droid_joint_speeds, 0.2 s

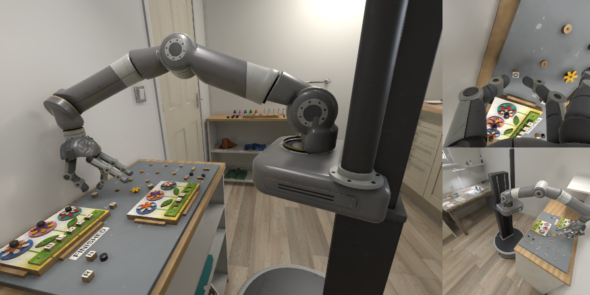R joints -17 61 19 55 -42 81 149, 708 310 67, -3 -2 -100, -74 -67 4, 25, tips 0 -25 175, 30 125 157, 0 23 178, -30 125 156. Torso joints 725. Base. Camera -38 593 401, 52 -79 -32, -84 -54 -5

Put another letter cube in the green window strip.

[0.01, 0.07, -0.01, -0.01, 0.02, -0.08, 0.02, 0.83, 0.000, 0.000, 0.000, 0.000, 0.000, 0.000, 0.000, 0.000, 0.000, 0.000, 0.000, 0.000, 0.000, 0.000, 0.000, 0.00]
